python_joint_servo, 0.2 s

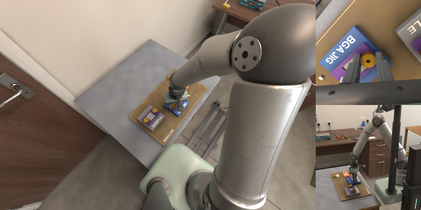R joints -45 29 10 125 -11 26 11, 284 327 64, 0 0 -100, -79 62 0, 25. Torso joints 491. Base. Camera -19 189 722, 35 28 -90, 63 -78 0
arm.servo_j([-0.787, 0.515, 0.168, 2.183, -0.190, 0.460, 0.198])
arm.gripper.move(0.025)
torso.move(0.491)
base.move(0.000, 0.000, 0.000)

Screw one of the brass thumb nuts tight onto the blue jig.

arm.servo_j([-0.887, 0.511, 0.050, 2.179, -0.055, 0.456, 0.545])
arm.gripper.move(0.000)
